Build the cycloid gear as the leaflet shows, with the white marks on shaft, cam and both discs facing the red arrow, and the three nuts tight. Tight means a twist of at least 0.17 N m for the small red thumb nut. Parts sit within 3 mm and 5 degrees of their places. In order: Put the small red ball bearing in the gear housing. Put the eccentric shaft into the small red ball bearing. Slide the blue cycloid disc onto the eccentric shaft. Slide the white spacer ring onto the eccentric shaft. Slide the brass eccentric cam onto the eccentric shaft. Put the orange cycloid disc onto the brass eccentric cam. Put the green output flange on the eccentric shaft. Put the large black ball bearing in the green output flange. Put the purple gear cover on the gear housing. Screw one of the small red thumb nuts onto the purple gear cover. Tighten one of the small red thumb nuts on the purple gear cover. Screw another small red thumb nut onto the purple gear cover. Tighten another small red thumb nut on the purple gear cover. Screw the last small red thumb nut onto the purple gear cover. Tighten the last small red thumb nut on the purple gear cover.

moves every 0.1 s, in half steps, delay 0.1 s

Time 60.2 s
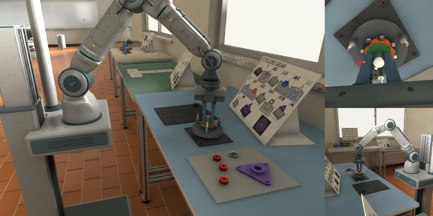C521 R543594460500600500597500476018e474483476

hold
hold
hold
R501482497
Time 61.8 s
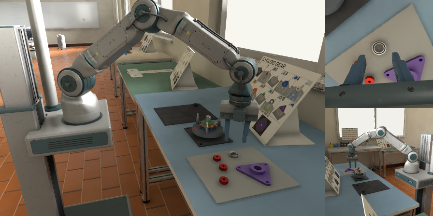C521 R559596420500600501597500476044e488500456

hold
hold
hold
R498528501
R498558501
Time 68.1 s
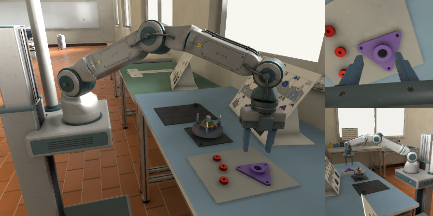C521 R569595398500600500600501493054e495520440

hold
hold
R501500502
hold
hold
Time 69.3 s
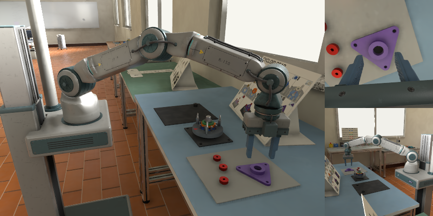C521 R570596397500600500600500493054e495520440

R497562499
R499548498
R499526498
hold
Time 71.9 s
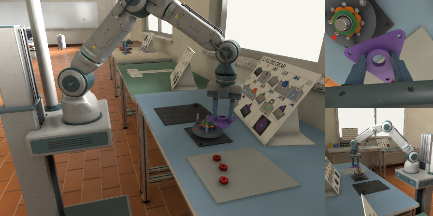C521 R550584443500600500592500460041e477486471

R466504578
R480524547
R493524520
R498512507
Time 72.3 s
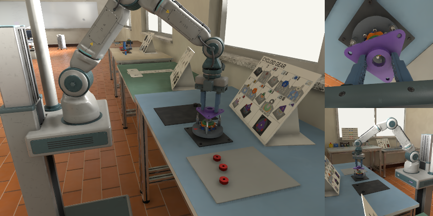C521 R543585459500600500588500452041e471481479

R498500501
hold
hold
hold
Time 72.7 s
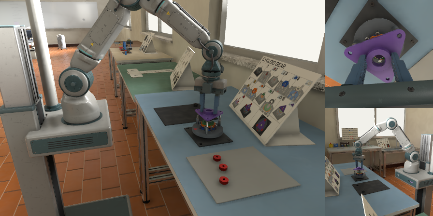C521 R543586460500600500588500452041e471481479

R500508500
R500518500502502499500
R500522500
R500518500
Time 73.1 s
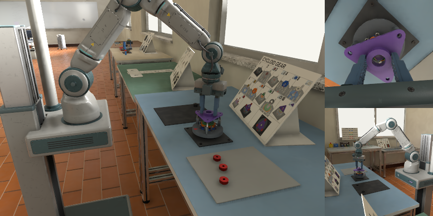C521 R543589460500600501587500451041e472482478

R500516500
R501516502
R500516500
R500516500
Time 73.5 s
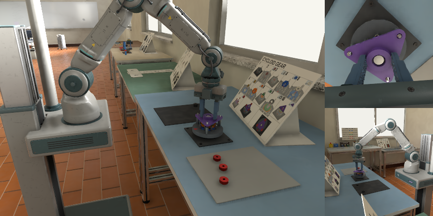C521 R543592460500600501587500451041e474483478

R500510500
hold
hold
R500502500500500500510
R500502500500500500509
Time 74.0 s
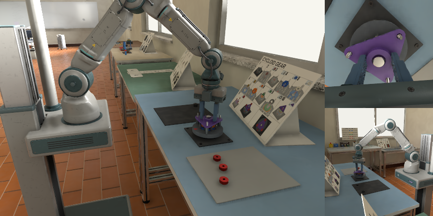C521 R543593460500600501587500451041e475483478

hold
hold
R500486494e496498506
R501466485
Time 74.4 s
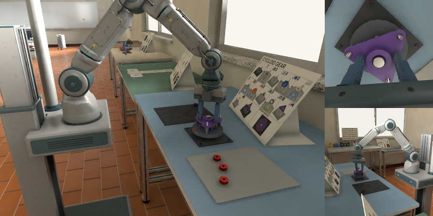C521 R543594460500600501587500451050e475483478

R499460460500496500500
R498478423500492500500
R500500395500490500500
R501508386498488501500
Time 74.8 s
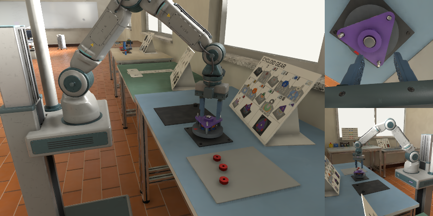C521 R543588446500600501589500455050e474483473

R499508387498488501500
R499506387500488500500
R499508387500488500500
R499508387500488500500
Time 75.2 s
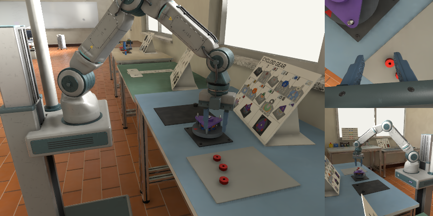C521 R543590423500600500593500463050e477487461

R498508389500488500500
R499506389499488498500e516532442
R499508389497486499500
R499508389498486501500
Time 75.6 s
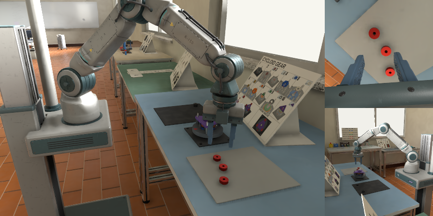C521 R543591401500600500596500471050e480493449

R498514402500490500500
R498526430
R499528464
R501516487
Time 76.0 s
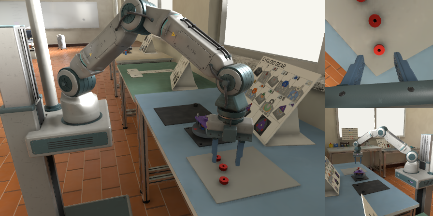C521 R542595386500600500597500475050e482501439

hold
hold
hold
R498518501498500501487
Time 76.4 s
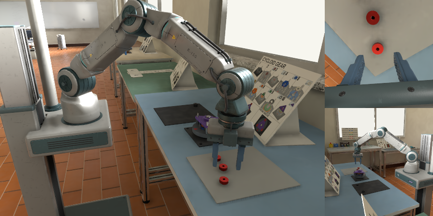C521 R542596386500600500597500475050e483501438

R497538503
R497552503
R499550503
R498542501
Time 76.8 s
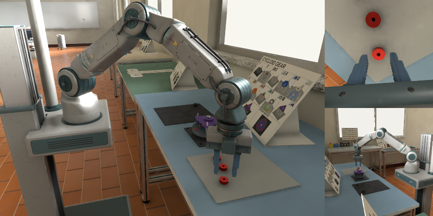C521 R542603386500600500597500475037e484503438

R498530501
R500518500
R500506500
hold
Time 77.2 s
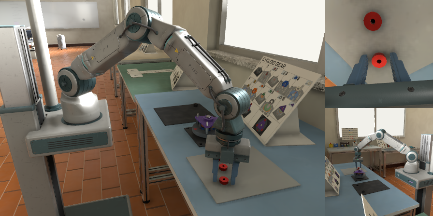C521 R542609386500600499597500475037e486506437

hold
hold
R500500500500500500463
hold
hold
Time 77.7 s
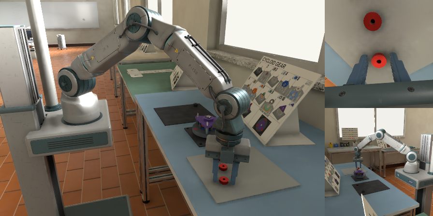C521 R542609386500600499597500475024e486506437

hold
R500494500
R500472500
R500444504500498500500
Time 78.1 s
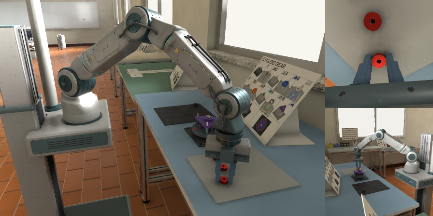C521 R542607386500600499597500475024e485505437

R505428528500492500500
R509430557500480500500e484456541
R516448586500454500500e485456549
R518466600501428502500e483460545
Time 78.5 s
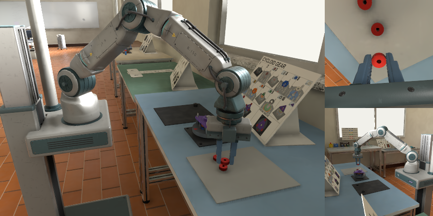C521 R543595393500600499599500485024e482499441

R519480609501414502500
R519482610501412502500
R518482613502412499500
R518482613502410499500
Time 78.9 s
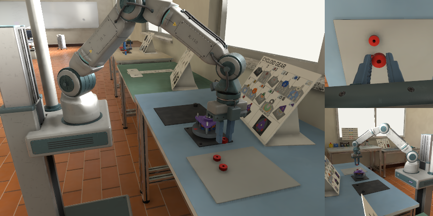C521 R547590418500600499587500549024e478490451

R518482611500410500500
R519482610500410500500
R518482611501412502500e490490508
R518482611503414501500e492498486
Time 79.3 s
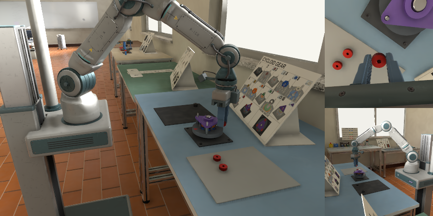C521 R551586440500600499541501591024e476487456

R518484607503418501500e496508461
R518488600502426499500e503522441
R513504578500452500500e510530444
R510522552502478499500e518530463
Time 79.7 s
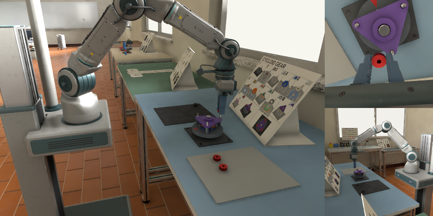C521 R554584460500600499493501600024e476490447

R505526528e515520483
Re507510495
hold
hold
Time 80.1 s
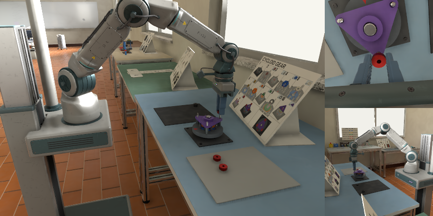C521 R555588463500600500490500600024e478493445

R500500500
R500504500
R500512500
R502520499499500498500
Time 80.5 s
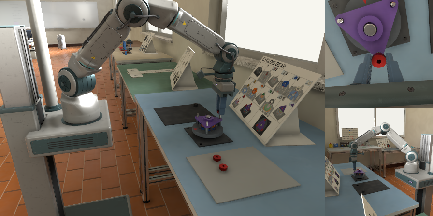C521 R555589463500600500491500600024e478493445

R502522499
R500518500500518500500
R500510500500560500500
R500504500500598500500
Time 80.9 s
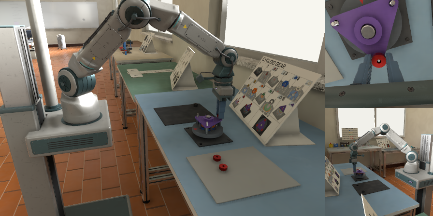C521 R555592463500600500507500600024e479493446

R502502499500616500500
R501502497502620499500
R501502497502622499500
R501502497500622500500
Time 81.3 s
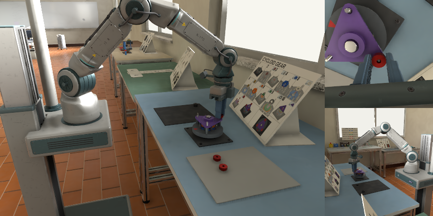C521 R555592463501600500577499564024e479491453

R501502497501620502500
R499502498501620502500
R499502498501620502500
R499502498500620500500
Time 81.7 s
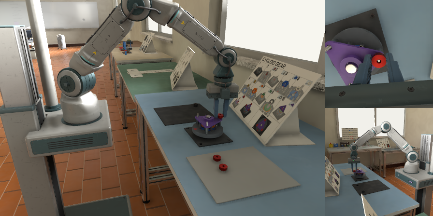C521 R555592463501600501599499486024e479489460

R499502498500620500500
R499502498501620502500
R499502498501620502500
R499502498501620502500
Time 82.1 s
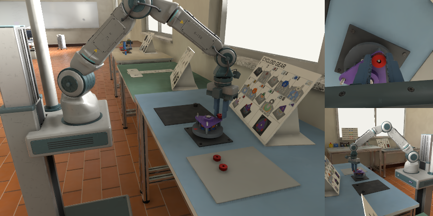C521 R555592463501600501564500423024e480488466

R499502498501620502500
R497502499501618502500
R497500499501618502500
R497500499501620502500
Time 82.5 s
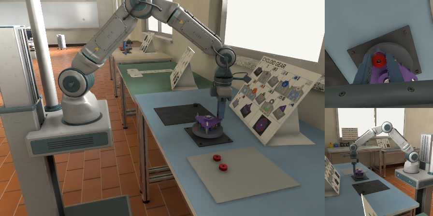C521 R555592463501600500477500403024e481489475

R497500499500620500500
R497500499500618500500
R498500501500618500500
R498500501502620499500
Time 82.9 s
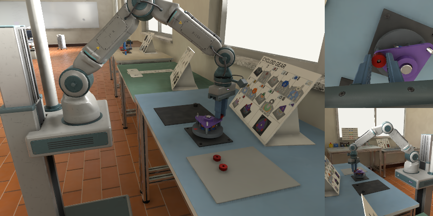C521 R555592463501600500418501442024e481489480

R500500500502620499500
R500500500502620499500
R500500500500618500500
R500500500500618500500
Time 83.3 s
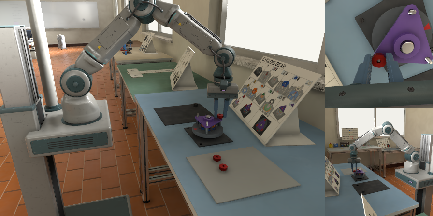C521 R555592463501600500405501532024e482492489

R500500500500618500500
R500498500502620499500
R500498500502620499500
R502498499500618500500
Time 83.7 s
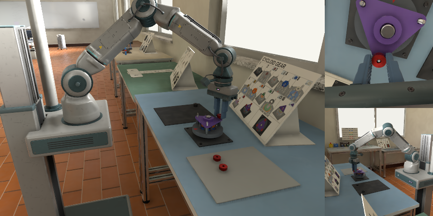C521 R555592463501600501459500591024e483495496

R502498499500618500500
R502498499500602500500
R502498499499560498500
hold
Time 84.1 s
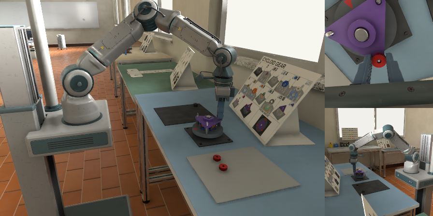C521 R555592463500600500524500597024e484499502

hold
R502498499500500500510
R502498499500500500508
hold
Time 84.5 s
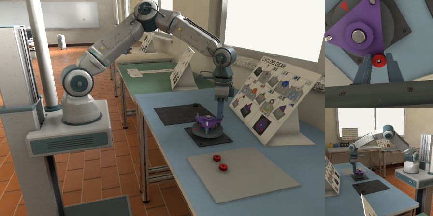C521 R555592463501600500526499597032e484499502

hold
R500500500500496500500
R500500500500462500500
R499500498500418500500
R497500499500390500500
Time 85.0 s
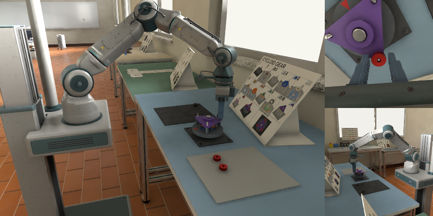C521 R555592463501600500510500600032e484497500

R497500499498382501500
R501500502498380501500
R501500502500380500500
R500500500500382500500
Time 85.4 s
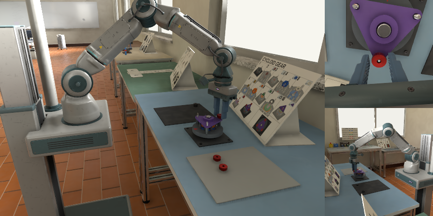C521 R555592463500600500442500581032e483494495

R499500498500382500500
R500500500500382500500
R500500500500380500500
R500500500500380500500
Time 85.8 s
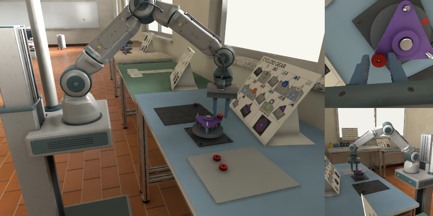C521 R555592463501600500400501502032e482491485

R499500498500382500500
R500500500500382500500
R500500500500382500500
R500500500498380501500
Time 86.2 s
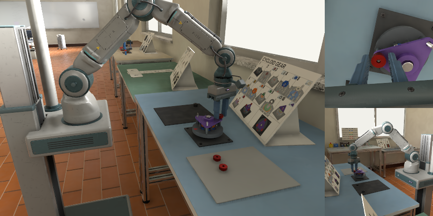C521 R555592463501600500431501428032e481489478

R499500498498380501500
R500500500500382500500
R500500500500382500500
R500500500500382500500
